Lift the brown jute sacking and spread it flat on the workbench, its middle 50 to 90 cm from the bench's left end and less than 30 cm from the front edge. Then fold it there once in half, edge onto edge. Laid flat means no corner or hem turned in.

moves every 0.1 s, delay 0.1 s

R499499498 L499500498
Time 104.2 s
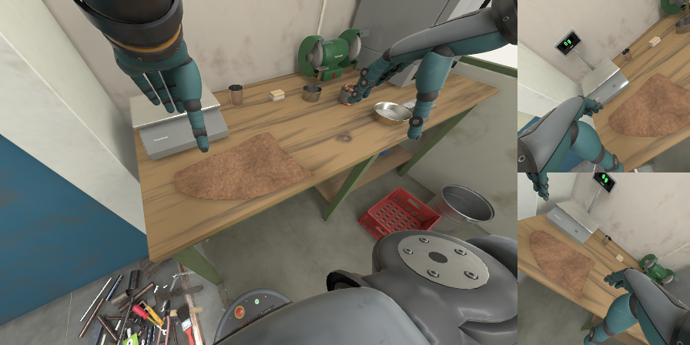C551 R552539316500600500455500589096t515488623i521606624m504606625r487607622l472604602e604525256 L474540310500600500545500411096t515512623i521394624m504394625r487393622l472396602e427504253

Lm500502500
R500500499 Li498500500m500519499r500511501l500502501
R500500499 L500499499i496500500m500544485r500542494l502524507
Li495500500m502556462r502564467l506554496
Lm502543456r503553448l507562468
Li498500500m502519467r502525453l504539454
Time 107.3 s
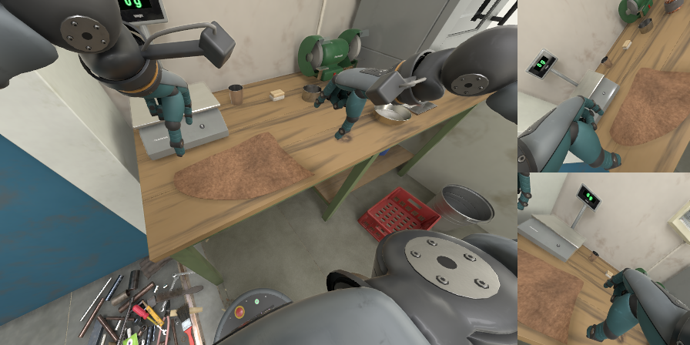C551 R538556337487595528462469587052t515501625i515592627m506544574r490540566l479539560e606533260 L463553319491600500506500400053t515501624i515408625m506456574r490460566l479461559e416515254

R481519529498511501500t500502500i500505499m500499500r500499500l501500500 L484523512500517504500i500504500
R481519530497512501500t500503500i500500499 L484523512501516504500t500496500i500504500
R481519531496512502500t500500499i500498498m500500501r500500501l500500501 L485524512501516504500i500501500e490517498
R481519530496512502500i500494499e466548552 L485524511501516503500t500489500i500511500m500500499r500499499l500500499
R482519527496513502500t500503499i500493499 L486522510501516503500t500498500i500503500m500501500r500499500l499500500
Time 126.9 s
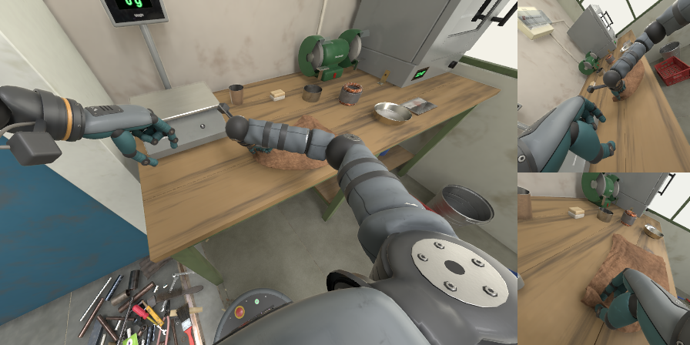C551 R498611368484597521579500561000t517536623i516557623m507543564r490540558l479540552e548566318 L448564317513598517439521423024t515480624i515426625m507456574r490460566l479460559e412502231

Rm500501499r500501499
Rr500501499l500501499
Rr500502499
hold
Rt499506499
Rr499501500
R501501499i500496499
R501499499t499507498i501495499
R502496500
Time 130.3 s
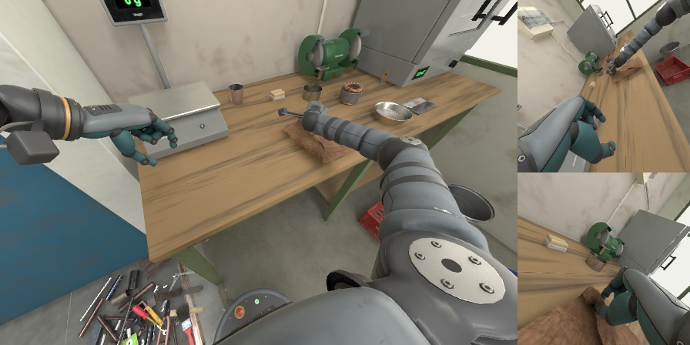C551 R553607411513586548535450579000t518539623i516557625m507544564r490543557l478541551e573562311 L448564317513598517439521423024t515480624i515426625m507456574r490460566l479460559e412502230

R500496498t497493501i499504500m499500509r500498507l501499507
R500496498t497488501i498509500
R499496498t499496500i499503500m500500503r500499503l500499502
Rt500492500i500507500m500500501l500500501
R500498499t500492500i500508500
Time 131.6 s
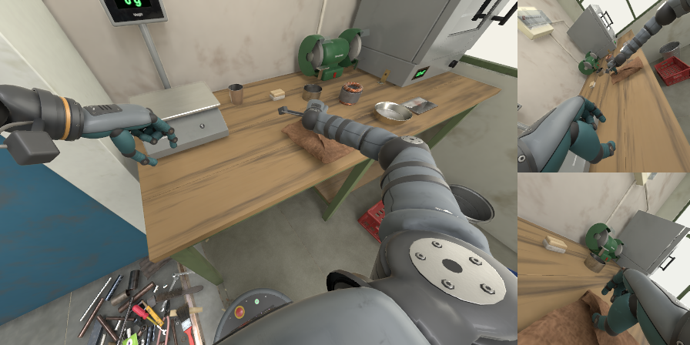C551 R553605411514586548535450579023t515520624i515573625m506544574r490540566l478539559e573561311 L448564317513598517439521423024t515480624i515426625m507456574r490460566l479460559e412502230

R500484496500499500500t501493500i500504500
R501478495499498500500t500497500
R503473491498497501500t500498500i500504500
R506471487496494501500t499499500
R509470482494491501500t499498500i500503500e521481488
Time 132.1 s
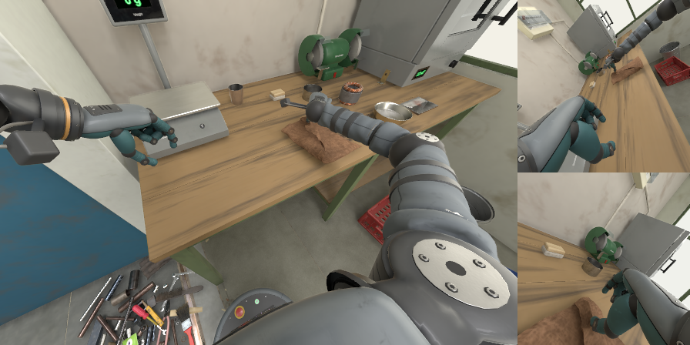C551 R554595408511588547532452582032t516514624i515578625m506544574r490540566l478539559e580556308 L448564317513598517439521423024t515480624i515426625m507456574r490460566l479460559e412502230

R511469479492489501500i500502500
R512470477491488500500t500498500i500502500
R512470477491487500500t500498500i500502500
R513470477491486499500t500498500i500502500
R512471477491486499500t500498500i500502500
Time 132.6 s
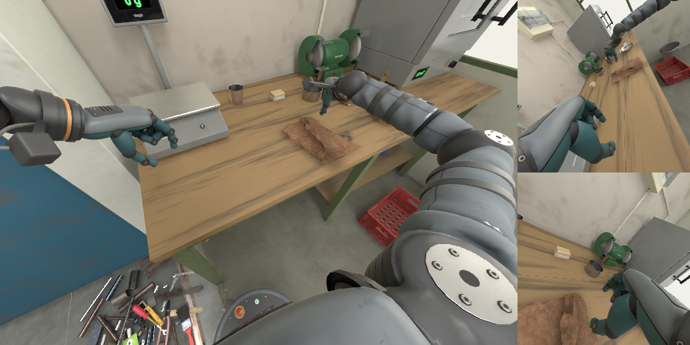C551 R559580398502594535515465592036t515512624i515581625m506544574r490540566l478539559e590549300 L448564317513598517439521423024t515480624i515426625m507456574r490460566l479460559e412502231

R510474479492488499500t500498500i500502500
R509478482493490498500
R506485487495493499500
R503490492497495499500
R501495495
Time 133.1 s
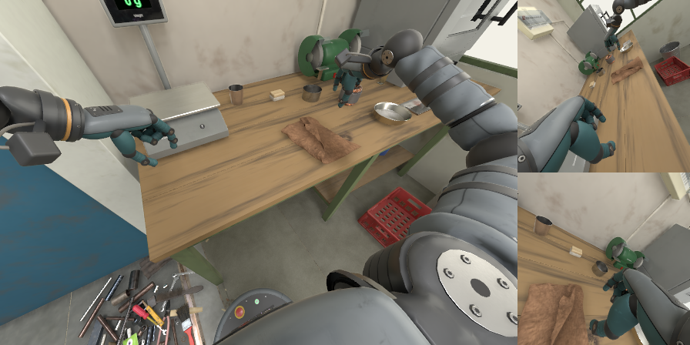C551 R565568387498597523495477597039t515510624i515584625m506544574r490540566l478539559e594546295 L448564317513598517439521423024t515480624i515426625m507456574r490460566l479460559e412502231

hold
hold
hold
R497505500499499500500t500501500i500499500
R493511501498497499500t500503500i500497500
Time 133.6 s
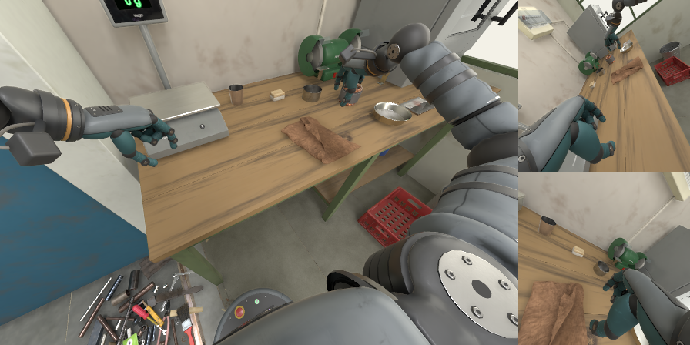C551 R565567386498598521492479597039t515510624i515584625m506544574r490540566l478539559e594546294 L448564317513598517439521423024t515480624i515426625m507456574r490460566l479460559e412502231

R487520503496495497500t500504500i500496500
R482529505495493495500t501508500i501492500m500500498r500500498l501500498
R477536506494491494500t500504500i500496500m500500501r500500501l501500500
R474541507494489493500t500506500i500495500m500500501r500500501
R475542507494489493500t500503500i500496500l500500501
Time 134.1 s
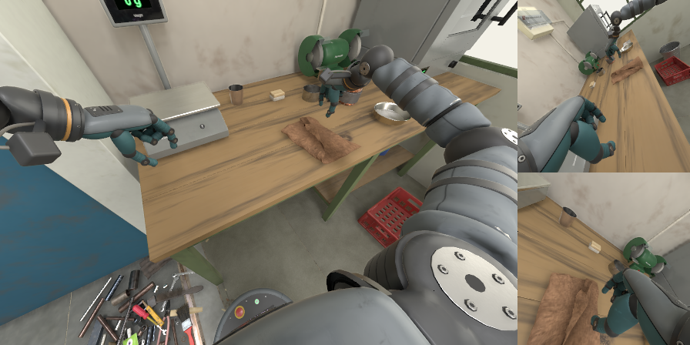C551 R556583389504599512478490597029t515516624i515577625m506544574r490540565l479539559e590548300 L448564317513598517439521423024t515480624i515426625m507456574r490460566l479460559e412502231

R478540506495491493500t500506500i500496500
R484535506497493495500t500503500i500496500e482506515
R490530506498495497500t500504500i500496500
R497523505t500503500i500496500
R502519505500499499500t500504500
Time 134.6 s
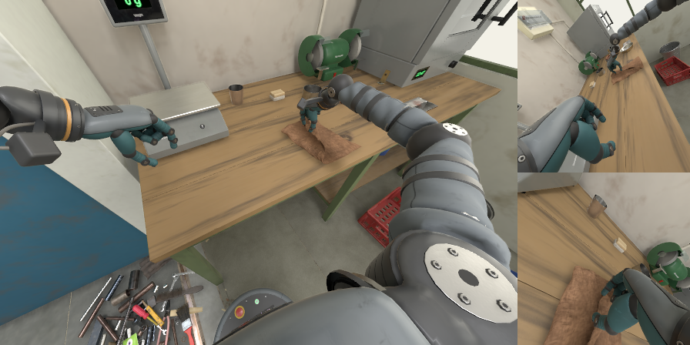C551 R547603393513599505464500593020t515522624i516571625m506544574r490540566l479539559e580552308 L448564317513598517439521423024t515480624i515426625m507456574r490460566l479460559e412502231

R507513506i500497499m500500499r500500499
R509509507t500501500i500499500m501500500r500501500
R511504509501500499500t500502500i500498500m500500499r500500499
R512501509501500498500t500506499i500495499m500500498r500500498l500500499
R514500510502500496500t501511498i501490498m500500497r500500497l501500497
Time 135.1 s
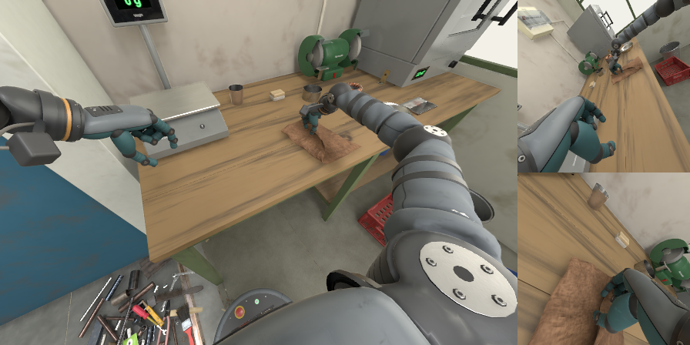C551 R552609398514599505463500593016t515525624i516568625m506543574r490540566l479539559e576555310 L448564317513598517439521423024t515480624i515426625m507456574r490460566l479460559e412502231

R514499510502500495500i501490498m500500497r500500497
R513499510502500495500t500505499i500495499m500500497r500500497l501501497
R513499510503500495500t499500500i499499500m500500497r500500497l501501498
R514499510503500494500t499490502i499510502m500500502r500500502l500500502
R513498509502500494500i499510502m500500502r500499503l500500502
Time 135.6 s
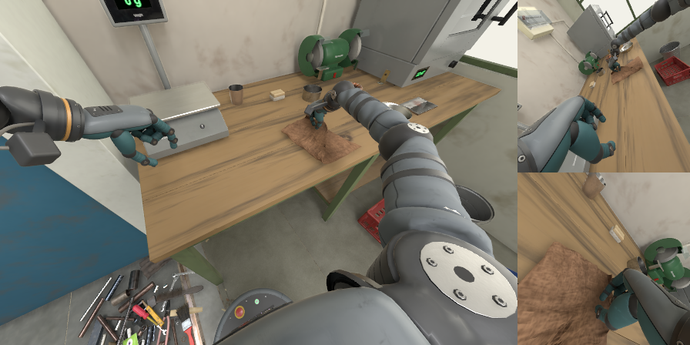C551 R561609405523597509463500593002t516534623i516559623m506544569r490540561l479540555e571556313 L448564317513598517439521423024t515480624i515426625m507456574r490460566l479460559e412502230

R508498505
R502499500501500499500m500500502r500500502l500500502
Rm500500502
R500499497m500500502
Rt500499500i500501500m500500502
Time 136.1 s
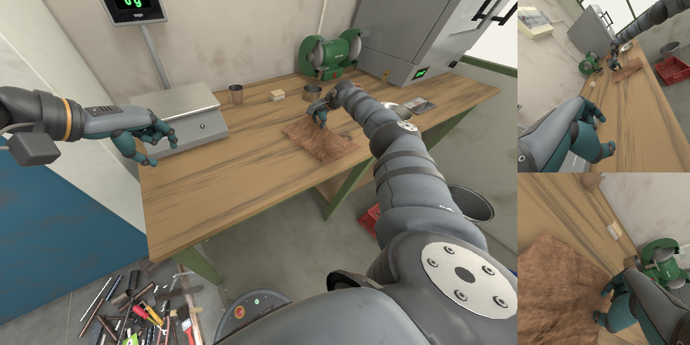C551 R564609408527596511463500593016t515525624i515569625m507543573r490540565l479539559e567556315 L448564317513598517439521423024t515480624i515426625m507456574r490460566l479460559e412502230

R499497497
R499493497t500498500i500501500
R500486496t500497500i500503500
R500480495500501501500t500498500i500501500
R501473492501502503500t500494500i500505500
R502467487501503505500t500499500i500501500
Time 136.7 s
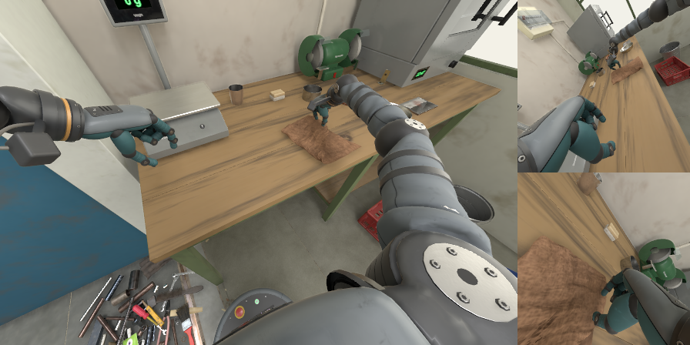C551 R564604407527596510464500593020t515523624i515571625m507543574r490540566l479539559e569554314 L448564317513598517439521423024t515480624i515426625m507456574r490460566l479460559e412502230

R503464481501505507500t500494500i499506500
R504461477502506510500t500499500i499501500
R504460475503507512500t500494500i500506500
R504460473503507512500t500499500i500501500
R504463475503507511500t500494500i500506500
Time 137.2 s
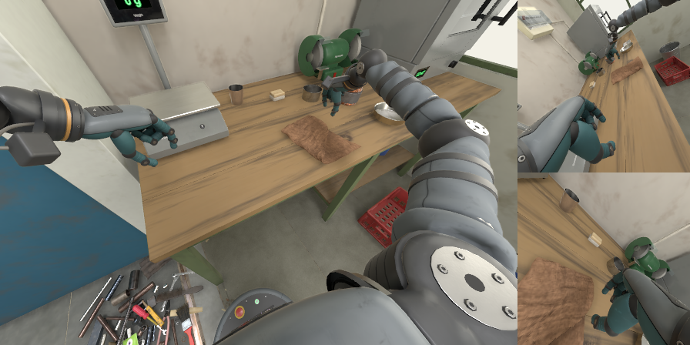C551 R565584397512598512474491596027t515518624i515576625m507543574r490540566l479539559e584548305 L448564317513598517439521423024t515480624i515426625m507456574r490460566l479460559e412502231

R503467478503506510500t500499500i500501500
R502476484503504507500t500494500i500506500
R501485489502502504500t500495500
R500491494500501503500
hold
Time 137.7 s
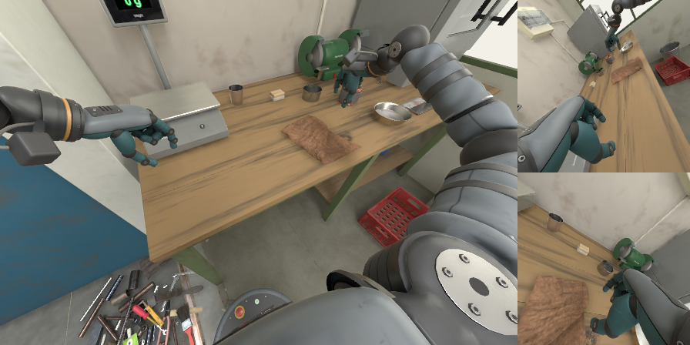C551 R567569388499598518485482597037t515511625i515583625m507543574r490540566l479539559e593546296 L448564317513598517439521423024t515480624i515426625m507456574r490460566l479460559e412502231

R500499498500500500500
hold
hold
hold
R499500499
hold
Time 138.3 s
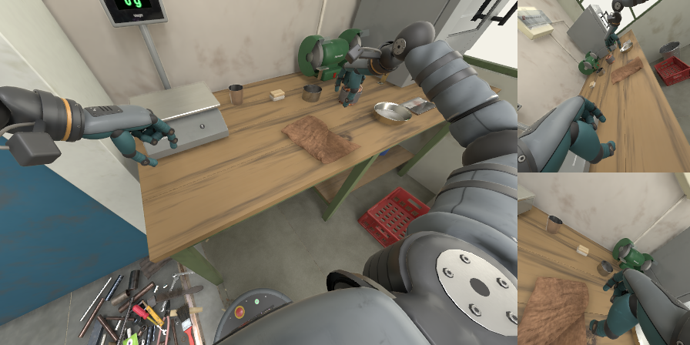C551 R567568387497598517486483597039t515509625i515584625m507543574r490540566l479539559e593546296 L448564317513598517439521423024t515480624i515426625m507456574r490460566l479460559e412502231

hold
hold
hold
hold
hold
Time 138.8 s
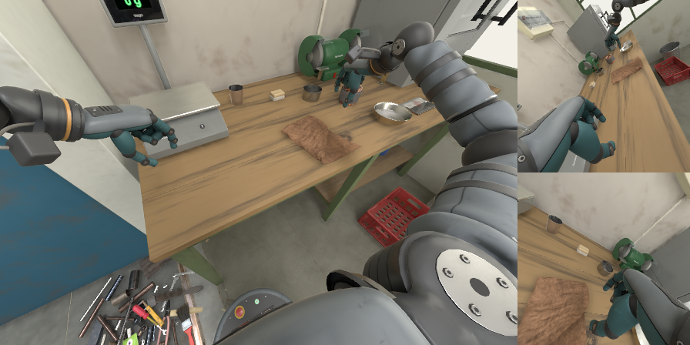C551 R567568387497598517486483597039t515509625i515584625m507543574r490540566l479539559e593546296 L448564317513598517439521423024t515480624i515426625m507456574r490460566l479460559e412502231

hold
hold
hold
hold
hold
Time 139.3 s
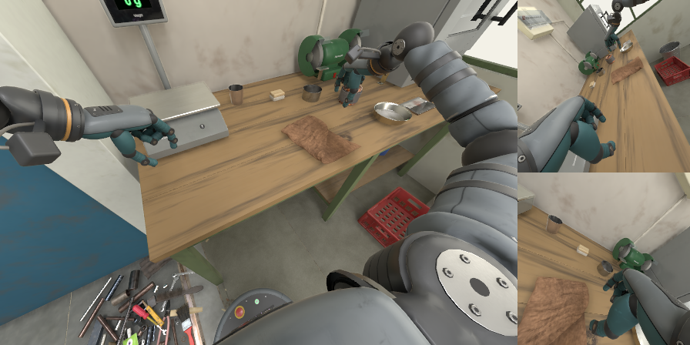C551 R567568387497598517485483597039t515509625i515584625m507543574r490540566l479539559e593546296 L448564317513598517439521423024t515480624i515426625m507456574r490460566l479460559e412502231

done
